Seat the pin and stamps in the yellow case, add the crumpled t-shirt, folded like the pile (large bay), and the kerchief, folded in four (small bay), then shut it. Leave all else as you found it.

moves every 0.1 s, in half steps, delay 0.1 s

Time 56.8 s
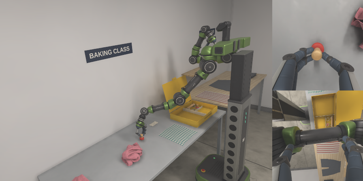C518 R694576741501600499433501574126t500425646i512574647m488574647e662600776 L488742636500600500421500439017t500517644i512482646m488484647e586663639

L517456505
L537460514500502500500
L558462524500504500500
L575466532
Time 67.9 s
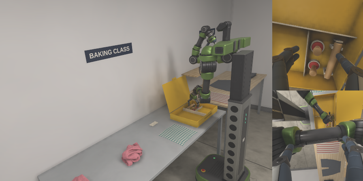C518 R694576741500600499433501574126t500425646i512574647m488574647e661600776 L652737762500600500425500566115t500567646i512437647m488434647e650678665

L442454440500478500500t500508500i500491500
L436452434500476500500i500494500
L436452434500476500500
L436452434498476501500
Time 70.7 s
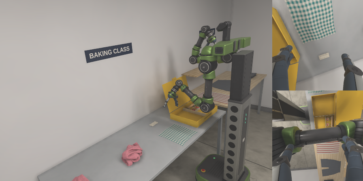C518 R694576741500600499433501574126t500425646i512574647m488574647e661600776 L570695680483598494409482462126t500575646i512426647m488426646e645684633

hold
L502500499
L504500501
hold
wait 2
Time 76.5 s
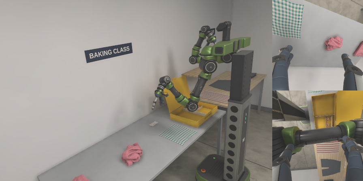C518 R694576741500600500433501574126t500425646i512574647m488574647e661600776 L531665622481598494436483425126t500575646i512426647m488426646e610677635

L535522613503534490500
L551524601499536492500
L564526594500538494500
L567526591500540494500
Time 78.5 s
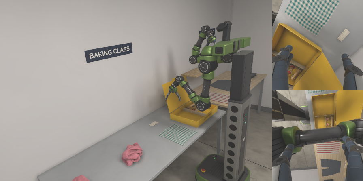C518 R694576741500600499433501574126t500425646i512574647m488574647e661600776 L581688704498600500405498530126t500575646i512426647m488426646e640683641

L545518558501526496500
L523508528
L506500506
hold
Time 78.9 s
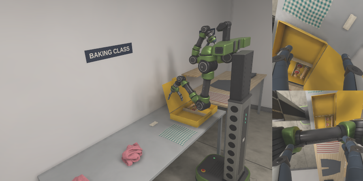C518 R694576741500600499433501574126t500425646i512574647m488574647e661600776 L588691714500600500410500544126t500575646i512426647m488426646e640683643

hold
hold
hold
B500501500
B500504500
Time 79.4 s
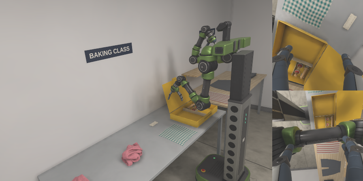C518 R694576741500600499433501574126t500425646i512574647m488574647e661600775 L588691714500600500410500544126t500575646i512426647m488426646e639683643

B500509500
B499514500
L498500494500500500500 B499519500
B499524500
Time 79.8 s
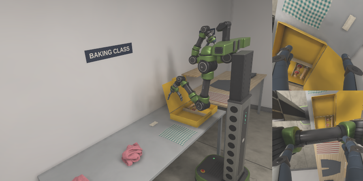C518 R692576740500600499433501574126t500425646i512574647m488574647e659600773 L586691712500600500410500544126t500575646i512426647m488426646e637683641

B499529500
B499533500
B499537501
B498541501
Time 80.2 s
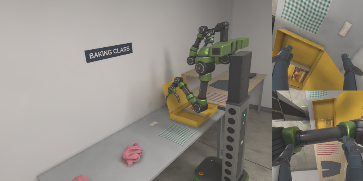C518 R682576729500600499433501574126t500425646i512574647m488574647e647600762 L576691702500600500410500544126t500575646i512426647m488426646e626683630

B498545500
B498548500
B498552500
B498555500
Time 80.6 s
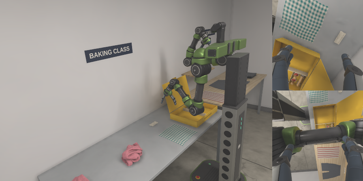C518 R668576715500600499433501574126t500425646i512574647m488574647e633600747 L562691688500600500410500543126t500575646i512426647m488426646e611683615

B498559500
B497561501
B497564501
B497566500
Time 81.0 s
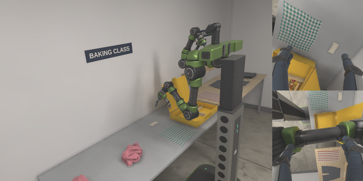C518 R652576699500600499433501574126t500425646i512574647m488574647e619600733 L546691672500600500410500543126t500575646i512426647m488426646e597683601

B497568500
B497569501
B497570501
B498571500
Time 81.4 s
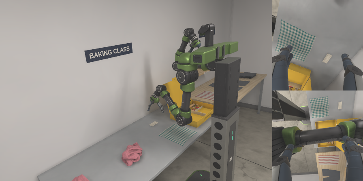C518 R628576675500600499433501574126t500425646i512574647m488574647e592600707 L523691648500600500410500543126t500575646i512426647m488426646e571683575

B498571500
B497572500
B497572501
B497572501
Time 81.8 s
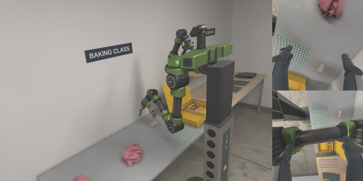C518 R608576657500600499433501574126t500425646i512574647m488574647e576600691 L503691629500600500410500543126t500575646i512426647m488426646e555683558

B497571500
B497569500
B497568500
B497566501
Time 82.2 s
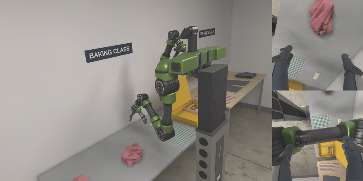C518 R584576632500600500432501574126t500425646i512574647m488574647e549600664 L479691604500600500410500543126t500575646i512426647m488426646e528683531

B497565500
B498562500
B498560500
B498556501
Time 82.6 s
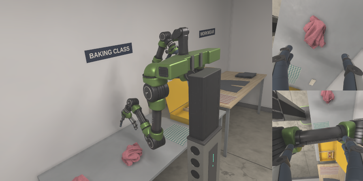C518 R567576614500600499432501574126t500425646i512574647m488574647e534600649 L461691587500600500410500543126t500575646i512426647m488426646e513683516

B498553501
B498550500
B498547500
B498543500
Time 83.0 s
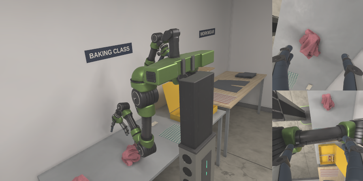C518 R550576598501600500432501574126t500425646i512574647m488574647e517600632 L444691570500600500410500543126t500575646i512426647m488426646e496683500

B498538500
B499534500
B499530501
B499526500
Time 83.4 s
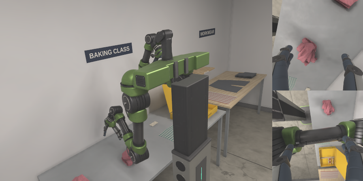C518 R538576585501600500432501574126t500425646i512574647m488574647e505600620 L432691558500600500410500543126t500575646i512426647m488426646e484683488

B499521500
B499516500
B499511500
B500506500
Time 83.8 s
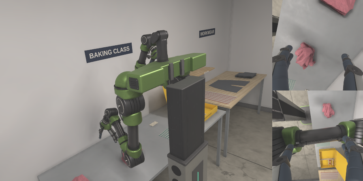C518 R530576578501600500432501574126t500425646i512574647m488574647e498600612 L425691550500600500410500543126t500575646i512426647m488426646e477683480

hold
hold
hold
hold
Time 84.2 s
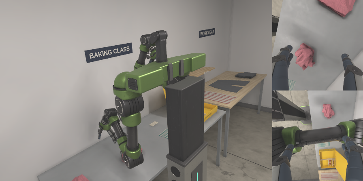C518 R530576578500600499432501574126t500425646i512574647m488574647e497600612 L425691550500600500410500543126t500575646i512426647m488426646e477683480

hold
hold
hold
hold
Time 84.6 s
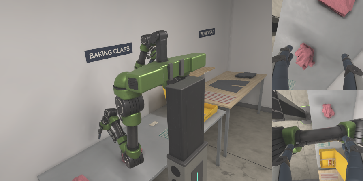C518 R530576578500600499432501574126t500425646i512574647m488574647e497600612 L425691550500600500410500543126t500575646i512426647m488426646e477683480

R503502497497502497500
R502502495494504496500
R504504492491506493500
R503504490488508491500
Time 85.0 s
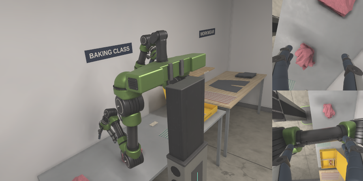C518 R530576577502600497433503574126t500425646i512574647m488574647e498602612 L425691550500600500410500543126t500575646i512426647m488426646e477683480

R502506489487512488500
R502508487484514485500
R501508485481516482500
R500508483475516479500
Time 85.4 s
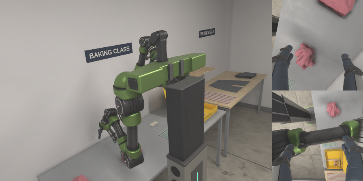C518 R531577576509599488439515578126t500425646i512574647m488574647e499608612 L425691550500600500410500543126t500575646i512426647m488426646e477683480

R500506481473518478500
R499506479472520474500
R496504478469522473500
R492502477466524470500
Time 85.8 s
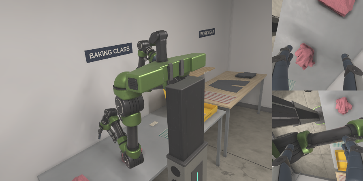C518 R530578573520594473450533580126t500425646i512574647m488574647e501616612 L425691550500600500410500543126t500575646i512426647m488426646e477683480

R488500479463526469500
R482500481460528466500
R479498484459528462500
R472496487456530461500
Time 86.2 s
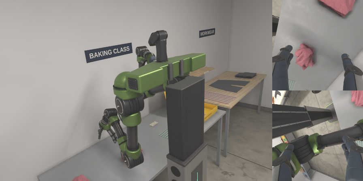C518 R528578569531581450471558576126t500425646i512574647m488574647e506629610 L425691550500600500410500543126t500575646i512426647m488426646e477683480

R467494491453530458500
R460494495450532456500
R453496500448532455500
R446500509447534453500
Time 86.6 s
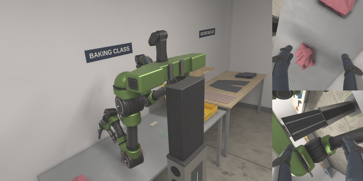C518 R522577567537550422506583556126t500425646i512574647m488574647e517649602 L425691550500600500410500543126t500575646i512426647m488426646e477683480

R438504518444534452500
R433510526442534453500
R429518534439536456500
R428526541437536461500
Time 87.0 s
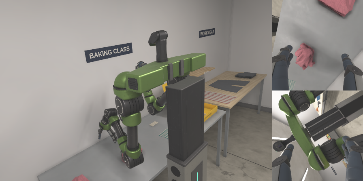C518 R510577570528510405539589521126t500425646i512574647m488574647e528664592 L425691550500600500410500543126t500575646i512426647m488426646e477683480

R427536546436540470500
R429542545439548484500
R434546541442560500500
R440542534452570515500
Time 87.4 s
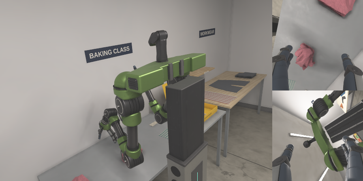C518 R497582578502470405553581475126t500425646i512574647m488574647e542676575 L425691550500600500410500543126t500575646i512426647m488426646e477683480

R449534529463576522500
R456522525472576523500
R463516526477576519500
R464516530481576513500
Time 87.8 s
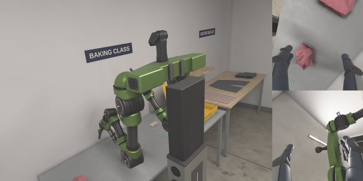C518 R487588584467448421523576440126t500425646i512574647m488574647e551682560 L425691550500600500410500543126t500575646i512426647m488426646e477683480

R466518536484576508500
R468524541485576501500
R470532545485576493500
R471542549484574485500
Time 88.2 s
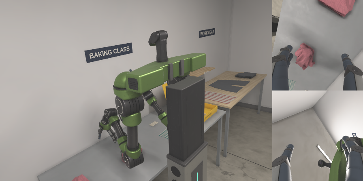C518 R480591592439439449490570429126t500425646i512574647m488574647e559683550 L425691550500600500410500543126t500575646i512426647m488426646e477683480

R473554548485572476500
R477564549487568469500
R481576547490566461500
R485586542493562456500
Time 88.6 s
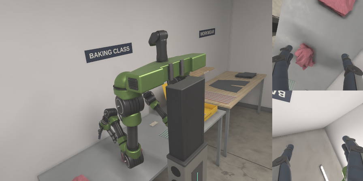C518 R475599600418445481471567431126t500425646i512574647m488574647e565684542 L425691550500600500410500543126t500575646i512426647m488426646e477683480

R490596538494556449500
R496604529497550444500
R502610523499546439500
R507618514500540434500
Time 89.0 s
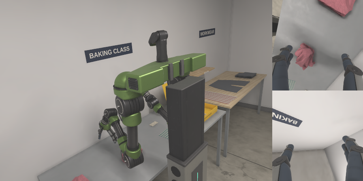C518 R473616608405471514469573440126t500425646i512574647m488574647e574682534 L425691550500600500410500543126t500575646i512426647m488426646e476683480

R512626509501534427500
R515638505500528419500
R517646505498520413500
R516644503494510413500
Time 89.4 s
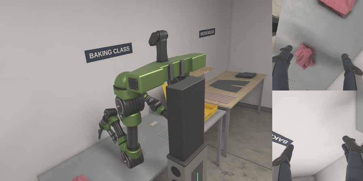C518 R475643611409518537494583445126t500425646i512574647m488574647e583680526 L425691550500600500410500543126t500575646i512426647m488426646e476683480

R515634505488504419500
R517618511483504430500
R518602515480506439500
R521588516478508446500
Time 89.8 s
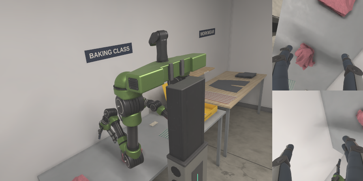C518 R477665613426556537526575440126t500425646i512574647m488574647e582680528 L425691550500600500410500543126t500575646i512426647m488426646e476683480

R525574516476510451500
R529564515474512456500
R531554514472512459500
R532546512474514463500
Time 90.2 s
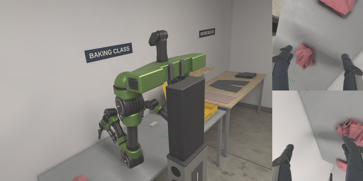C518 R482681616451582530544552427126t500425646i512574647m488574647e573683536 L425691550500600500410500543126t500575646i512426647m488426646e476683480

R532538507476514464500
R534532505478516468500
R534524500479516471500
R533520499480514473500
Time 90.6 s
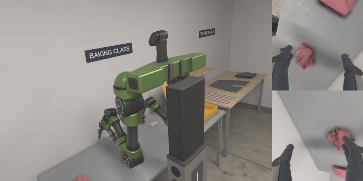C518 R488688617472594520546531417126t500425646i512574647m488574647e567684542 L425691550500600500410500543126t500575646i512426647m488426646e477683480

R530514495480514475500
R528510494482514479500
R525506493484512480500
R523504494485512482500
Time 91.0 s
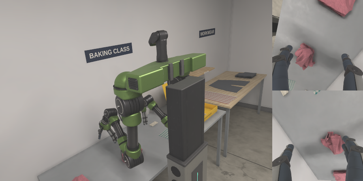C518 R494691617487599510542515410126t500425646i512574647m488574647e562684546 L425691550500600500410500543126t500575646i512426647m488426646e477683480

R521502494488510485500
R519500493489510487500
R516500492492508490500
R512498493493506492500
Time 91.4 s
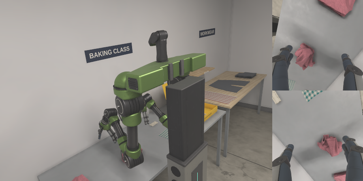C518 R497692616495600504537506407126t500425646i512574647m488574647e560684548 L425691550500600500410500543126t500575646i512426647m488426646e477683480

R509498495494504494500
hold
hold
hold
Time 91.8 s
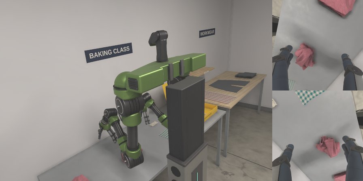C518 R499691615500600500535500406126t500425646i512574647m488574647e558683550 L425691550500600500410500543126t500575646i512426647m488426646e477683480

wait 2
R503498497
hold
R503498497
hold
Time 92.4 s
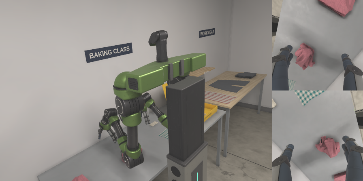C518 R499691615500600500535500406126t500425646i512574647m488574647e558683550 L425691550500600500410500543126t500575646i512426647m488426646e477683480

hold
R477518496500506500500 L516518498500498500500
R456538495500512500500 L531538497500496500500
R436554493500516500500 L542552498500494500500
R431558493500516500500 L544556497500494500500
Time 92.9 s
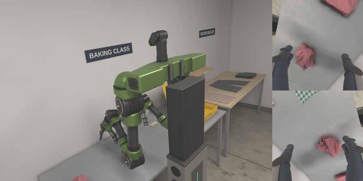C518 R495695615500600500530500405126t500425646i512574647m488574647e557683550 L428695550500600500409500541126t500575646i512426647m488426646e478683478

R431558493500516500500 L544556499500494500500
R431558493500516500500 L544556499500494500500
R431556493500516500500 L546556498500494500500
R431556493500516500500 L546556498502494499500
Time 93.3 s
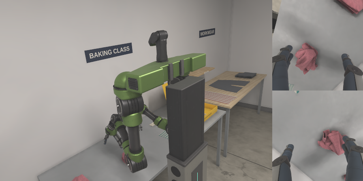C518 R481707613501600500520500402126t500425646i512574647m488574647e551683553 L436706550500600500407500538126t500575646i512426647m488426646e482684469

R431558493501516502500 L546556498502494499500
R433558492501516502500 L544556497502494499500
R432556495501516502500 L544556497500494500500
R432556495500516500500 L544556499500494500500
